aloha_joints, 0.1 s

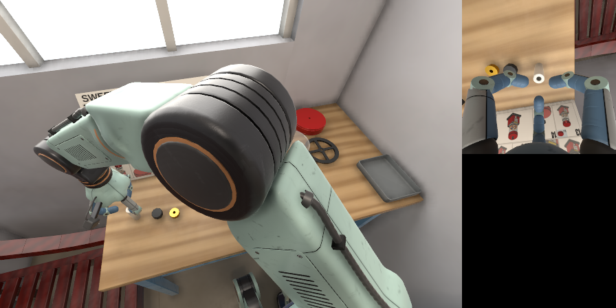R joints -47 30 85 -11 57 7, 373 402 83, 0 0 -100, 71 71 0, 36, tips 0 -27 133, 22 13 132, -22 13 132. Torso joints 117. Base. Camera 63 189 619, 59 -17 -79, -28 -96 0
[-0.821, 0.523, 1.480, -0.185, 1.002, 0.125, 0.25, 0.000, -0.027, 0.133, 0.022, 0.013, 0.132, -0.022, 0.013, 0.132, 0.117, 0.000, 0.000, 0.000]

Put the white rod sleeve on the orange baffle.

[-0.815, 0.541, 1.486, -0.186, 0.978, 0.125, 0.25, 0.000, -0.026, 0.133, 0.022, 0.013, 0.132, -0.022, 0.013, 0.132, 0.117, 0.000, 0.000, 0.000]
